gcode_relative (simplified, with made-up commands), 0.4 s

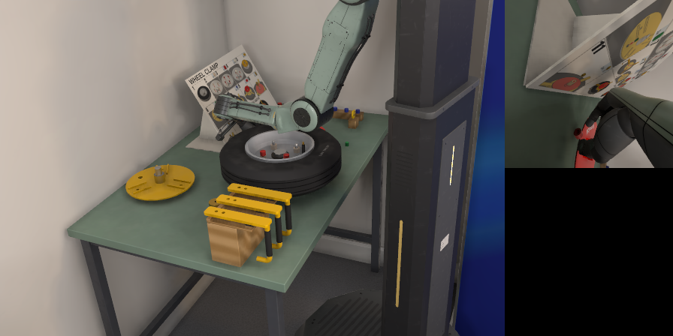R 584 -175 774, -42 -56 -71, 80 -60 0, 15, tips 19 32 149, 20 81 150, 8 52 89, -13 48 80. Base. Camera -670 1215 1647, 61 -64 -47, -75 -66 -8

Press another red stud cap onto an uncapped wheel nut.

G91 G1 X-1.9 Y-2.5 Z8.3 A13.2 B-9.7 C-0.6 S15.4
